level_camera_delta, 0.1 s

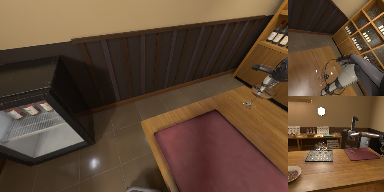R 557 360 389, 0 100 0, 77 0 63, 81, tips 9 -7 104, 19 87 103, 3 89 103, -11 88 101. Base. Camera 1500, 0 72 69, 100 0 0

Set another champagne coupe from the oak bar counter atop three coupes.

R499456500500500500488t499512502i500496502m500496501r501496501 B500500500
